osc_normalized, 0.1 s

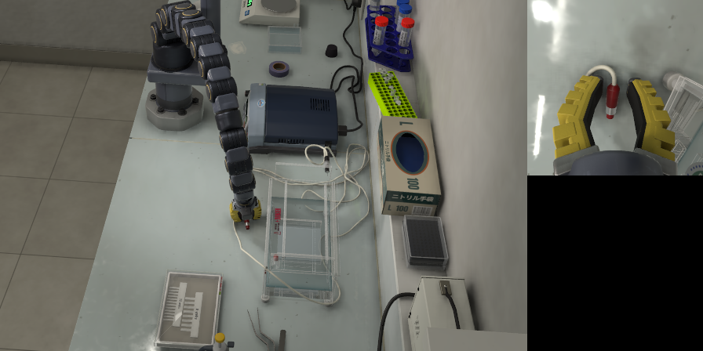R 390 231 819, -30 6 -95, -18 98 12, 25. Camera 1556 280 2105, -71 -1 -70, -5 100 4

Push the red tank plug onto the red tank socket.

[0.000, 0.000, 0.000, 0.000, 0.000, 0.000, 0.48]
